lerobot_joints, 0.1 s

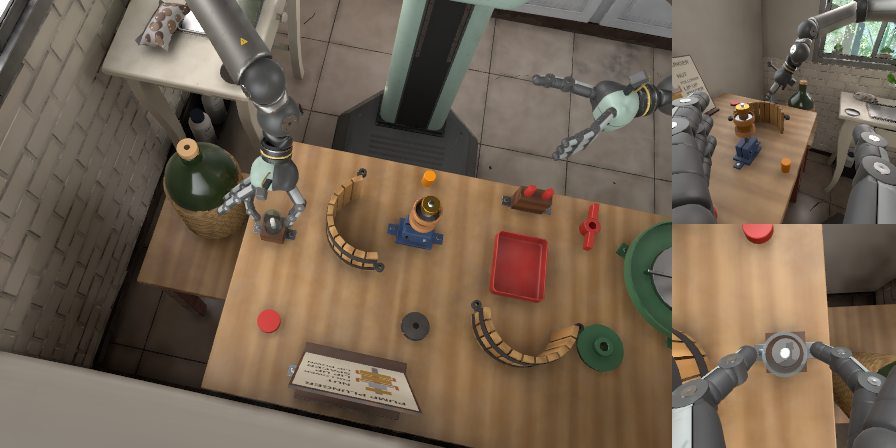R joints 100 60 -117 114 -50 -26 -134, 592 -302 83, 52 0 -85, 1 -100 0, 49, tips 0 -35 145, 23 102 129, 0 32 147, -23 102 129. L joints -34 49 39 139 -48 35 145, 364 185 281, 33 -94 -7, -94 -33 -3, 126, tips 0 76 145, 23 -74 147, 0 -74 147, -23 -74 147. Torso joints 710. Camera 950 -135 1089, -34 -3 -94, -19 98 3
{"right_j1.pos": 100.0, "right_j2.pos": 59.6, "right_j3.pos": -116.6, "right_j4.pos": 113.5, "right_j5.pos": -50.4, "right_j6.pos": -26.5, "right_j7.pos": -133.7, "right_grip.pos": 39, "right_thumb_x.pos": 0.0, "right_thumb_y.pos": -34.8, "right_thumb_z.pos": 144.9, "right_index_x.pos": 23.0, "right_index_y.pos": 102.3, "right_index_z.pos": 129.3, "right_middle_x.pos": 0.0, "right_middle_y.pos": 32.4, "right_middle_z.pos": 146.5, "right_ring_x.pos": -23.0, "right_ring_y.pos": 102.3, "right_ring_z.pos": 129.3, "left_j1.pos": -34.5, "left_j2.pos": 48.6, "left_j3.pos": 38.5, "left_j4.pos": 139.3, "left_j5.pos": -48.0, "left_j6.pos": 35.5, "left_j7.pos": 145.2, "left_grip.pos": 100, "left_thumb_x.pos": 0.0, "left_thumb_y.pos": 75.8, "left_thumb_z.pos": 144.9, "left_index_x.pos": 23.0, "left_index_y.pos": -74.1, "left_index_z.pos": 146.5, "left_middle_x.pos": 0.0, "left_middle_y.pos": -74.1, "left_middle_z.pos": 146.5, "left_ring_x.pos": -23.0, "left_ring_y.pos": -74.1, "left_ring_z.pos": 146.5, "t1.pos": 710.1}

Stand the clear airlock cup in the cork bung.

{"right_j1.pos": 100.0, "right_j2.pos": 59.4, "right_j3.pos": -116.5, "right_j4.pos": 113.5, "right_j5.pos": -50.8, "right_j6.pos": -26.6, "right_j7.pos": -132.9, "right_grip.pos": 32, "right_thumb_x.pos": 0.0, "right_thumb_y.pos": -29.8, "right_thumb_z.pos": 144.9, "right_index_x.pos": 23.0, "right_index_y.pos": 102.3, "right_index_z.pos": 129.3, "right_middle_x.pos": 0.0, "right_middle_y.pos": 27.3, "right_middle_z.pos": 146.5, "right_ring_x.pos": -23.0, "right_ring_y.pos": 102.4, "right_ring_z.pos": 129.3, "left_j1.pos": -34.5, "left_j2.pos": 48.6, "left_j3.pos": 38.5, "left_j4.pos": 139.2, "left_j5.pos": -48.0, "left_j6.pos": 35.5, "left_j7.pos": 145.1, "left_grip.pos": 100, "left_thumb_x.pos": 0.0, "left_thumb_y.pos": 75.8, "left_thumb_z.pos": 144.9, "left_index_x.pos": 23.0, "left_index_y.pos": -74.1, "left_index_z.pos": 146.5, "left_middle_x.pos": 0.0, "left_middle_y.pos": -74.1, "left_middle_z.pos": 146.5, "left_ring_x.pos": -23.0, "left_ring_y.pos": -74.1, "left_ring_z.pos": 146.5, "t1.pos": 710.1}
